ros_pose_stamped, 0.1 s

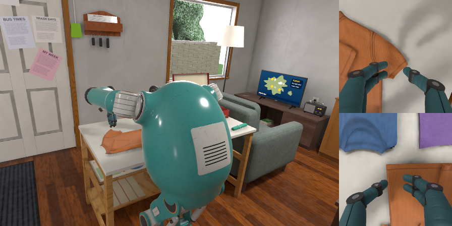R 566 -173 67, 0 0 -100, -100 -1 0, 32, tips 0 -25 145, 12 24 146, -12 24 146. L 639 120 70, 1 1 -100, 100 1 1, 32, tips 0 25 145, 12 -24 146, -12 -24 146. Base. Camera -721 572 684, 77 -53 -34, -55 -83 6
right_pose: {position: {x: 0.5665, y: -0.1731, z: 0.0671}, orientation: {x: 0.709, y: -0.705, z: -0.003, w: 0.000}}
right_gripper: {position: 0.0317}
right_thumb: {thumb_x: 0.0000, thumb_y: -0.0250, thumb_z: 0.1454}
right_index: {index_x: 0.0115, index_y: 0.0237, index_z: 0.1462}
right_middle: {middle_x: -0.0115, middle_y: 0.0239, middle_z: 0.1464}
left_pose: {position: {x: 0.6394, y: 0.1199, z: 0.0702}, orientation: {x: 0.704, y: 0.710, z: 0.005, w: 0.001}}
left_gripper: {position: 0.0324}
left_thumb: {thumb_x: 0.0000, thumb_y: 0.0252, thumb_z: 0.1453}
left_index: {index_x: 0.0115, index_y: -0.0243, index_z: 0.1463}
left_middle: {middle_x: -0.0115, middle_y: -0.0244, middle_z: 0.1463}
base: {forward: 0.0000, left: 0.0000, turn_left: 0.000}

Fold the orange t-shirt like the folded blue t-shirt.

right_pose: {position: {x: 0.5665, y: -0.1731, z: 0.0631}, orientation: {x: 0.709, y: -0.705, z: -0.003, w: 0.000}}
right_gripper: {position: 0.0319}
right_thumb: {thumb_x: 0.0000, thumb_y: -0.0255, thumb_z: 0.1453}
right_index: {index_x: 0.0115, index_y: 0.0236, index_z: 0.1463}
right_middle: {middle_x: -0.0115, middle_y: 0.0237, middle_z: 0.1464}
left_pose: {position: {x: 0.6394, y: 0.1199, z: 0.0652}, orientation: {x: 0.704, y: 0.710, z: 0.005, w: 0.001}}
left_gripper: {position: 0.0326}
left_thumb: {thumb_x: 0.0000, thumb_y: 0.0255, thumb_z: 0.1452}
left_index: {index_x: 0.0115, index_y: -0.0244, index_z: 0.1463}
left_middle: {middle_x: -0.0115, middle_y: -0.0252, middle_z: 0.1465}
base: {forward: 0.0000, left: -0.0002, turn_left: 0.000}
